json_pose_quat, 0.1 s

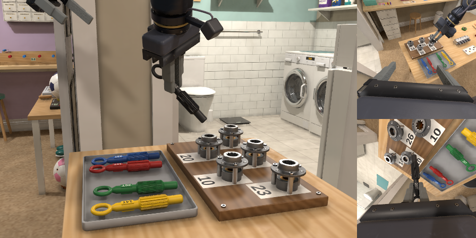R 578 7 190, 13 43 -89, -77 -53 -37, 12. L 399 224 318, 70 -37 -62, -48 -88 -2, 110. Camera 409 -646 288, 26 93 -24, 96 -27 1
{"right": {"position": [0.578, 0.007, 0.190], "rotation": [0.230, -0.873, 0.429, 0.038], "gripper": 0.012}, "left": {"position": [0.399, 0.224, 0.318], "rotation": [0.099, 0.870, -0.227, 0.427], "gripper": 0.110}}

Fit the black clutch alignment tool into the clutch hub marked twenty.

{"right": {"position": [0.600, 0.015, 0.194], "rotation": [0.259, -0.835, 0.479, 0.084], "gripper": 0.000}, "left": {"rotation": [0.099, 0.869, -0.227, 0.427]}}
